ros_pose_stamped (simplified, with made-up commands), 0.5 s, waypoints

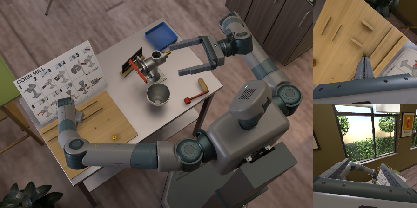R 374 130 681, 28 96 -9, 92 -29 -27, 128. L 594 558 36, 1 0 -100, 65 76 1, 3. Camera -206 607 1920, 34 -23 -91, -50 -86 4
right_pose: {position: {x: 0.3742, y: 0.1302, z: 0.6808}, orientation: {x: -0.644, y: -0.359, z: -0.479, w: 0.476}}
right_gripper: {position: 0.1280}
left_pose: {position: {x: 0.5936, y: 0.5578, z: 0.0364}, orientation: {x: 0.345, y: 0.939, z: 0.002, w: 0.003}}
left_gripper: {position: 0.0030}

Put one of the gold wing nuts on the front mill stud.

right_pose: {position: {x: 0.3741, y: 0.1301, z: 0.6808}, orientation: {x: -0.645, y: -0.359, z: -0.479, w: 0.475}}
left_pose: {position: {x: 0.5929, y: 0.5555, z: 0.0915}, orientation: {x: 0.345, y: 0.939, z: -0.003, w: 0.005}}
left_gripper: {position: 0.0000}
